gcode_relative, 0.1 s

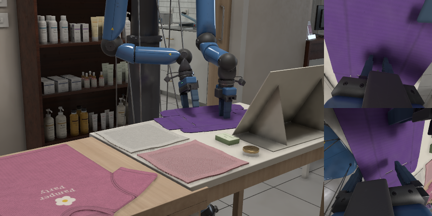R 319 -28 816, 41 -10 -91, 89 -18 42, 94. L 433 67 796, 0 0 -100, -98 20 0, 29. Base. Camera 1690 -1088 1272, -80 53 -26, 55 84 2

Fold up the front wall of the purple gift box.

T1 G91 G1 X1.4 Y-0.4 Z2.5
T2 G91 G1 X0.2 Y-0.1 Z0.4 A0.0 B0.0 C0.0 S29.7
